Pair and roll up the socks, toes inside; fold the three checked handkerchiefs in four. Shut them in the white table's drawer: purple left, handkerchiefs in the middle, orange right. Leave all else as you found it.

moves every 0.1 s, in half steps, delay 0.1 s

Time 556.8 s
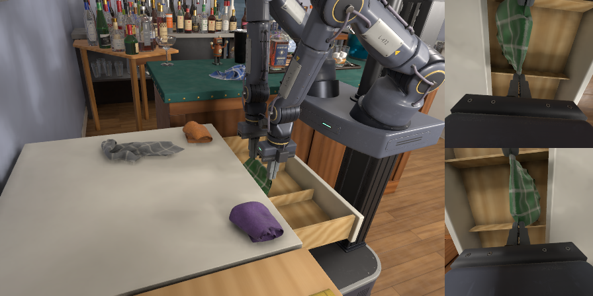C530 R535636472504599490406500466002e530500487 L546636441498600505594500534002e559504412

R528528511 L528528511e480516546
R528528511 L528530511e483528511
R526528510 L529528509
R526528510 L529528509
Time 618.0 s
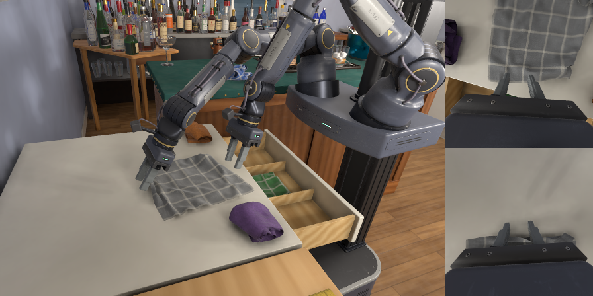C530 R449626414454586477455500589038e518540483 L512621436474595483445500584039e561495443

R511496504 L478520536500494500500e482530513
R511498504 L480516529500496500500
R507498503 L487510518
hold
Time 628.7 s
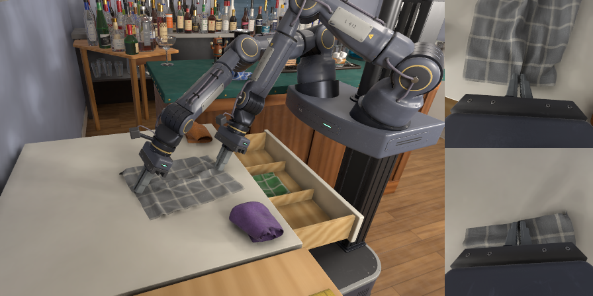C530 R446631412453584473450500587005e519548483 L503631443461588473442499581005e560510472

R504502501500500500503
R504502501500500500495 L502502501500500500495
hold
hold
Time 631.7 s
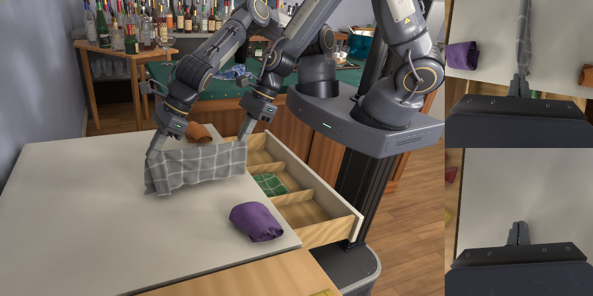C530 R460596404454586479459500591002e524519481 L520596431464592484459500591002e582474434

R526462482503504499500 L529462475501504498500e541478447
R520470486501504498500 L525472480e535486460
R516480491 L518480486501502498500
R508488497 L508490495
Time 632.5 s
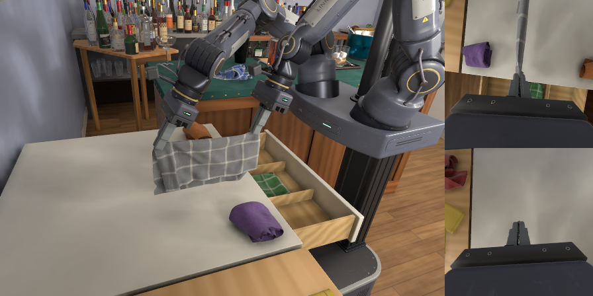C530 R465588400454587481461500592002e527516479 L526588426465593486461500592002e590470425

hold
L501498503
hold
hold
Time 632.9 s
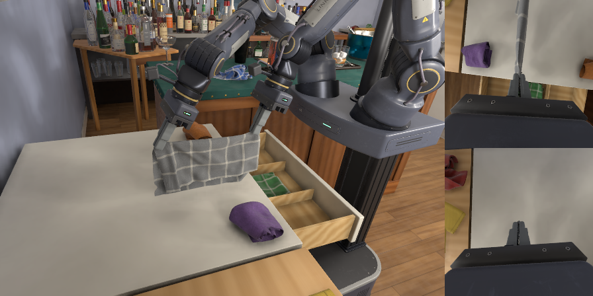C530 R465588400454587481461500592002e527516479 L526588426465593486461500592002e590470425

hold
hold
hold
hold
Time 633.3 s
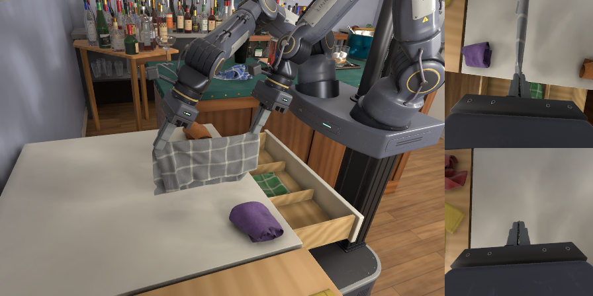C530 R465588400454587481461500592002e527516479 L526588426465593486461500592002e590470425

hold
hold
hold
hold
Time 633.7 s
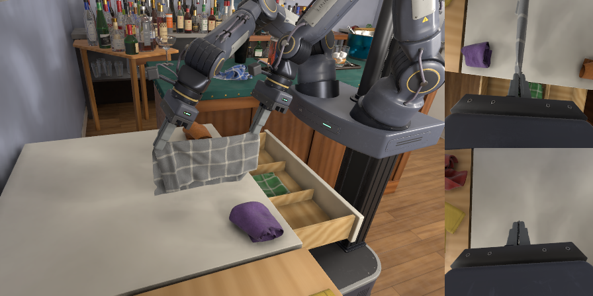C530 R465588400454587481461500592002e527516479 L526588426465593486461500592002e590470425

R503506497 L501508498
R501516492 L500516494
R500528489 L500526489501500498500
R498532493 L499534491500500496500
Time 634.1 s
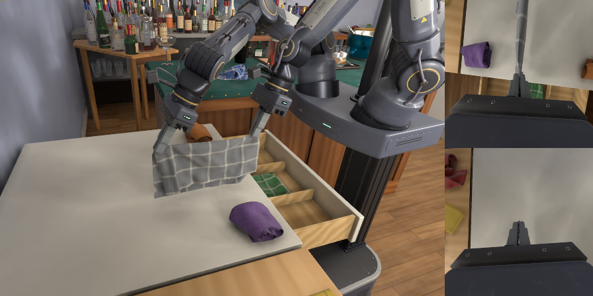C530 R465592399454587481461500592002e527520477 L525592424466593486461500592002e587471425

R497534501498500499500 L497534501
R494530511495498496500 L496530511497498497500
R493526523494496493500 L494526521494498493500
R490520531494496493500 L492522527494498493500
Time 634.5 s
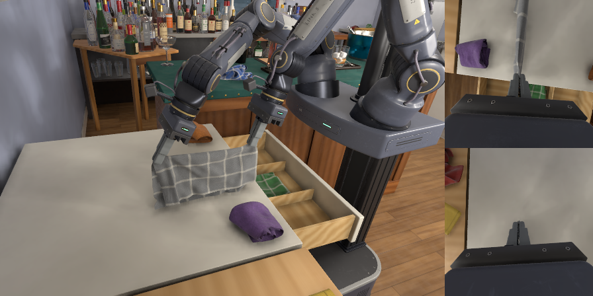C530 R464599400457587478460503592002e525523479 L524599426470594484460503592002e580475430

R488514532495496496500 L488516532493498495500
R487512534495496496500 L486514536493496495500
R486518536493496495500 L488518536494496493500
R486524536491496495500 L486524536494498493500
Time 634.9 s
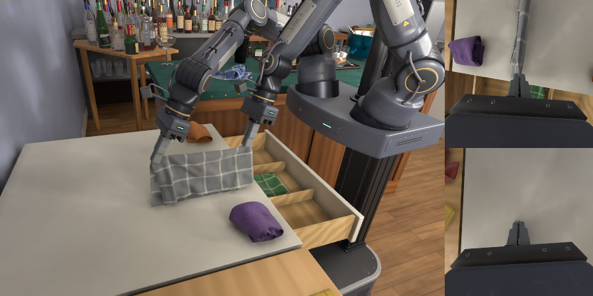C530 R461603407460588473457508590002e520521486 L521603433474594479458509590002e575479437

R487528534491496495500 L487528534492498493500
R490530532493494495500 L488530532492498493500
R490532532493494495500 L488532532491498495500
R488530532491496495500 L488532532493496495500
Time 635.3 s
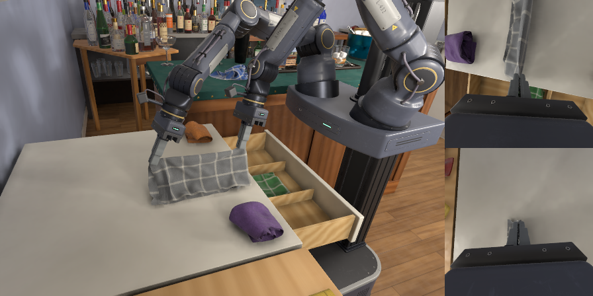C530 R458609414465588467454515588002e515524494 L518609440479594473458517589002e568486445

R488532532492496493500 L488532532491496495500
R488532532492496493500 L488532532491498495500
R488530532491496495500 L490530532491498495500
R488530532491494495500 L490530532491496495500
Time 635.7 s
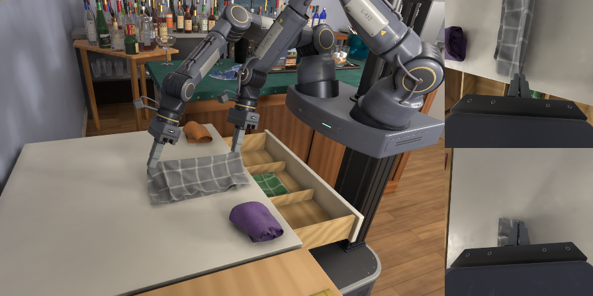C530 R454616421470587461453523585002e510529502 L515616446484593466456524587002e562495453

R488530532492494493500 L488530532491496495500
R489528530494496493500 L489530530493498495500
R489528528493496495500 L489528528493498495500
R490524526494496498500 L490526526493498497500
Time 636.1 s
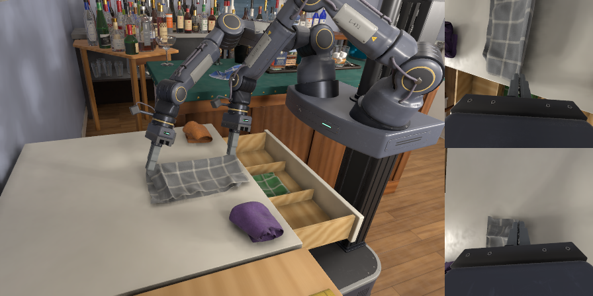C530 R451623428476586455451529582002e507537510 L512623453489591460455531584002e558504459

R492526527495498496500 L490526526494498498500
R493522525495498496500 L492524527495498496500
R493518519495498496500 L495518519
R495512513 L497512514497500497500
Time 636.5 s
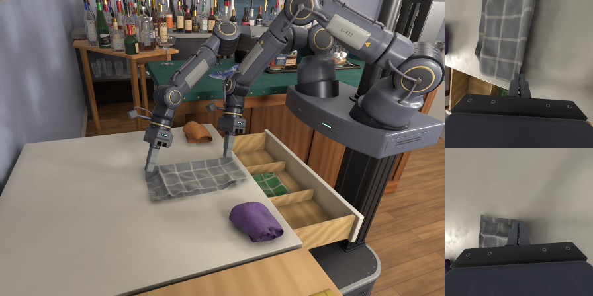C530 R449628433479585451450534580002e506543516 L510628459492590457455535582002e556512464

R500504506
L502500501
hold
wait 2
R503498499
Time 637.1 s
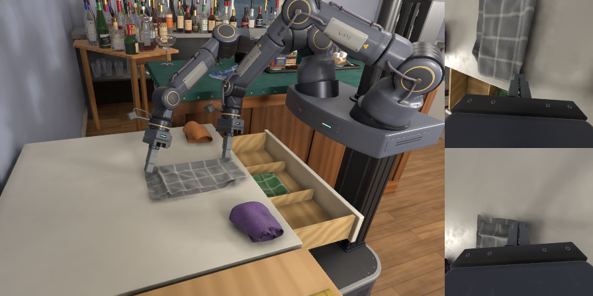C530 R449629434479585451450534580002e506544517 L509629459492590456456536582002e555513464

R503498497 L501498496
hold
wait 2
R503498499500498500516 L503498499499500502516
hold
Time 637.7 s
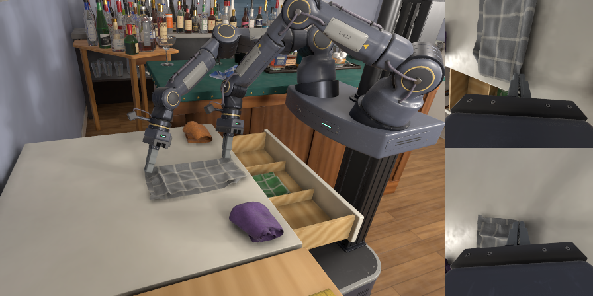C530 R449629434480585451450534580002e506544516 L509629459492590456455536582002e555513464

L503498499500500500500
hold
hold
hold
